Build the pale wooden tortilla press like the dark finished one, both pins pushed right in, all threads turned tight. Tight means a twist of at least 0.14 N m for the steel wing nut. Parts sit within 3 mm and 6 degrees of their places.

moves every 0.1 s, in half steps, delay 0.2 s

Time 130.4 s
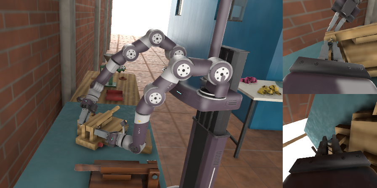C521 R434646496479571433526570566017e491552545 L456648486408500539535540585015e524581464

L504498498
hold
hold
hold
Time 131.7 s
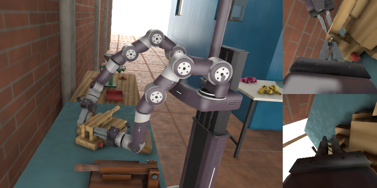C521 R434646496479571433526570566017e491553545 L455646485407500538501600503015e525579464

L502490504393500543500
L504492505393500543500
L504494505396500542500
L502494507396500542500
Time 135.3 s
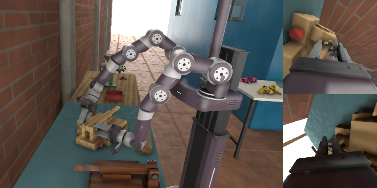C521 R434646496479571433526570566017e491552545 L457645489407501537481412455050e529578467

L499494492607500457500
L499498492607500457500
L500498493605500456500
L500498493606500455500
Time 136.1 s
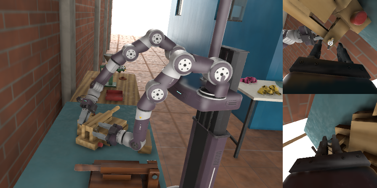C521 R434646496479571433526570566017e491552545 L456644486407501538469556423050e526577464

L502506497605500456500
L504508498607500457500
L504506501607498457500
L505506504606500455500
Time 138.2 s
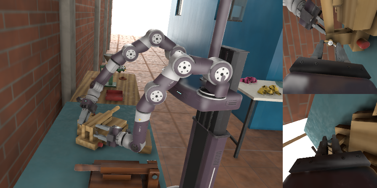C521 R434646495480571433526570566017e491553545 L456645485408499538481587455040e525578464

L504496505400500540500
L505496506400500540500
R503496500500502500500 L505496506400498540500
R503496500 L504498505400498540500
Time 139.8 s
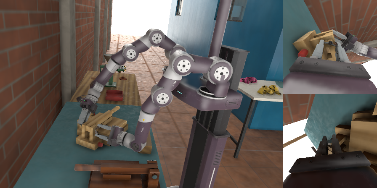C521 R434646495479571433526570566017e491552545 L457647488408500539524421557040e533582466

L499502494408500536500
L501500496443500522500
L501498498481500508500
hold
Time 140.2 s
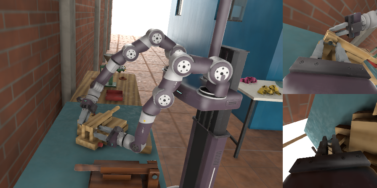C521 R434646495479571433526570566017e491552545 L457648487408500538537477590040e534583466

hold
L503498500505500496510
L502498501518500493500
L503496502550498480500
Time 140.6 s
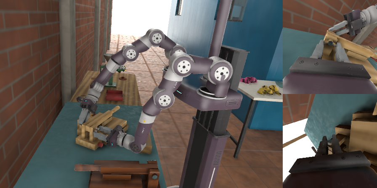C521 R434646495479571433526570566017e491552545 L457648487408501538537477590040e534583466

L504494505586498465500
L504492505601500458500
L504492505602500457500
L503490502604500458500
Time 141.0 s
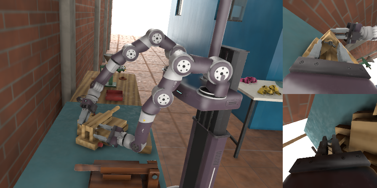C521 R434646495479571433526570566017e491552545 L457648488408500538528433569050e533583467

L504490501604498458500
L503490500604498458500
L501490498604500458500
L500490497604500458500
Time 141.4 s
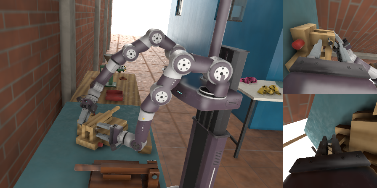C521 R434646495479571433526570566017e491552545 L457646489407500538495401488050e531580467

L499492494605500456500
L499492494604500458500
L500494493604500458500
L500496493604500458500
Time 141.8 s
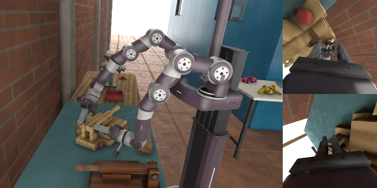C521 R434646495479571433526570566017e491552545 L457644488407500538468446422050e528578466

L498496493604500458500
L500498493604500458500
L500500493604500458500
L500502493604500458500
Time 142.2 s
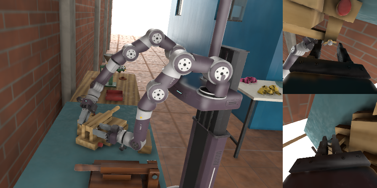C521 R434646495479571433526570566017e491552545 L456644486407500538463518409050e527577465

L499504494604500458500
L499506494604500458500
L502506497604500458500
L503506500605500456500
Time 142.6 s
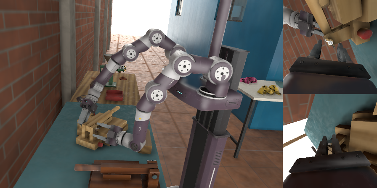C521 R434646495479571433526570566017e491552545 L455645485407500538485591463050e525578464

L502506501605500456500
L503504502604500458500
L505506504604500458500
L504504505604500458500
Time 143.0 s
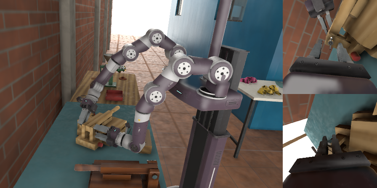C521 R434646495479571433526570566017e491552545 L456647485408500538517590541050e524580464

L504502505596500462500
L505500504558498476500
L503498500519500492500
hold
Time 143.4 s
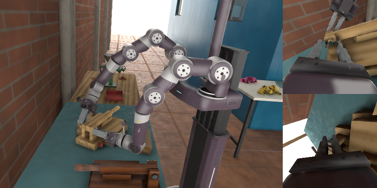C521 R434646495479571433526570566017e491552545 L456648486408500538535540585050e523581465

hold
L503498500500498500461
L503498500492498504500
L501496498456500519500
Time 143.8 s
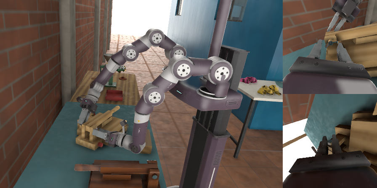C521 R434646495479571433526570566017e491552545 L456648486408500538535538585040e523581464

L499492494416500535500
L499492494399500542500
L499490494395502544500
L500490497395502544500
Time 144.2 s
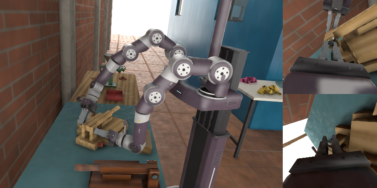C521 R434646495479571433526570566017e491552545 L456647485407500538522583552015e524580464

L500490500395500544500
L502490501395500544500
L502490504395500544500
L502490504395500544500
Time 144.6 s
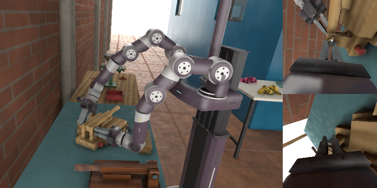C521 R434646495479571433526570566017e491552545 L456646485408500538490596475015e525579464

L504492505395500544500
L504494505395500544500
L504496508395500544500
L504496508395500544500
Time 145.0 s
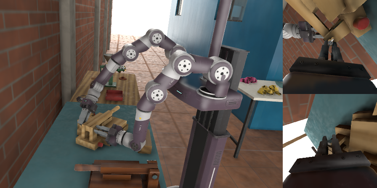C521 R434646495479571433526570566017e491552545 L456644486408500538467550420015e526578464

L504498508395500544500
L504500508395500544500
L505502506395500544500
L504502505394500541500
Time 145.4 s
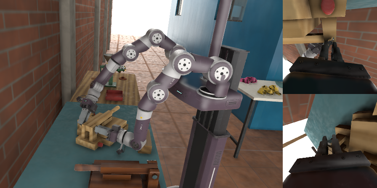C521 R434646495479571433526570566017e491552545 L457644488407500538466456417015e528578466

L502504504396500542500e518508503
L503506502395500544500
L502506501395500544500
L500506500396500542500
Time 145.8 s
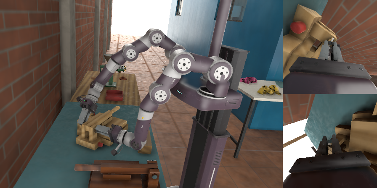C521 R434646495479571433526570566017e491552545 L457646489407500538491403478015e531580467

L501504498396500542500
L501504496395500544500
L499504494395500544500
L499502494395500544500
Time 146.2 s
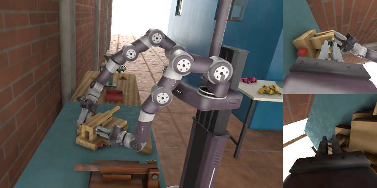C521 R434646495479571433527570566017e491552545 L457647488407500538522419554015e533582467

L499500494403500540500
L500500497439500524500
hold
hold
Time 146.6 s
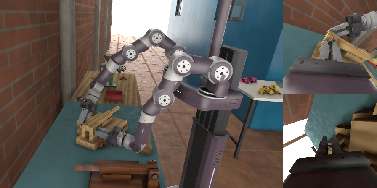C521 R434646495479571433526570566017e491552545 L456648487407500538537477590015e535584466

hold
L502498501506500499535
L502496501516500495500
L505496504550500480500
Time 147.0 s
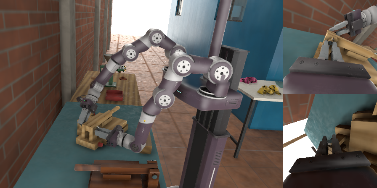C521 R434646495479571433526570566017e491552545 L456648487407500538537477590032e535584466

L506496505584500465500
L505494504597500460500
L502490504600500460500
L502490504601500458500
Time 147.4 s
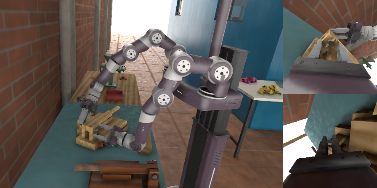C521 R434646495479571433526570566017e491552545 L457648488407500538525426563050e533582467

L503490502601500458500
L503490500600500460500
L501490498600500460500
L501490496601500458500
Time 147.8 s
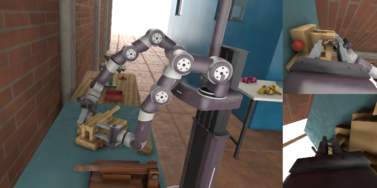C521 R434646495479571433526570566017e491552545 L457646489408500538496400491050e531580467

L501492496601500458500
L501492496600500460500
L500494493600500460500
L499496492601500458500
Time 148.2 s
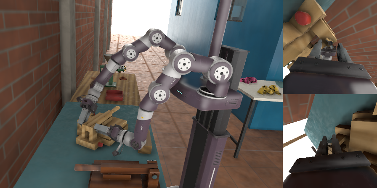C521 R434646495479571433526570566017e491552545 L457644488408500538470440426050e529578466

L499496494601500458500
L499498494598500459500
L500500493600500460500
L500502493601500458500
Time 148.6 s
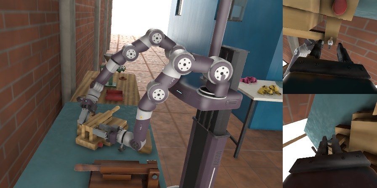C521 R434646495479571433526570566017e491552545 L456644487407500538462510408050e527577465

L499502494601500458500
L499504494600500460500
L501506496600500460500
L501504498600500460500
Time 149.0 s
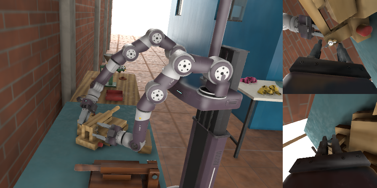C521 R434646495479571433526570566017e491552545 L455645485408500538481586453050e525578464

L503506500600500460500
L504506501601500458500
L504504501594500461500
L502500501558500476500
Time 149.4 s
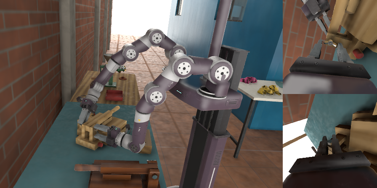C521 R434646495479571433526570566017e491552545 L455647485408500538512595528050e524580464

hold
L503500500503500500500
L503498500
hold
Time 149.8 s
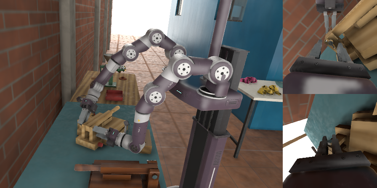C521 R434646495479571433526570566017e491552545 L455647485408500538521583551050e524580464

L503498500500500500462
hold
L503498500492500504500
L500490500456500519500
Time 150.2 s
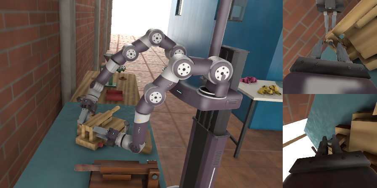C521 R434646495479571433526570566017e491552545 L456648485408501538522583551021e524580464

L501490498416500535500
L500490500402500541500
R503498500 L502490501399500542496
L503490502396500542500
